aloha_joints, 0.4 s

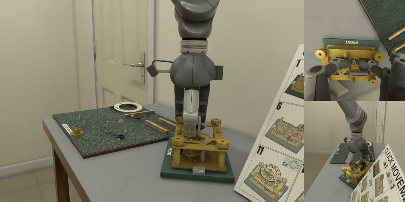R joints -18 47 -21 102 15 43 -82, 609 24 68, -1 0 -100, 60 80 0, 20, tips 0 -24 158, 30 103 172, 0 20 160, -30 103 172. Torso joints 877. Base. Camera 267 -438 267, 45 86 -22, 89 -46 1
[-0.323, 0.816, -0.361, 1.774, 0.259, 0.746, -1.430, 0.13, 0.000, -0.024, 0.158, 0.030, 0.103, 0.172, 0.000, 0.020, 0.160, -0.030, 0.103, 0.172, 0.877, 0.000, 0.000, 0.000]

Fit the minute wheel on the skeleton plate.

[-0.322, 0.815, -0.361, 1.774, 0.259, 0.746, -1.431, 0.15, 0.000, -0.026, 0.158, 0.030, 0.103, 0.172, 0.000, 0.022, 0.160, -0.030, 0.103, 0.172, 0.877, 0.000, 0.000, 0.000]
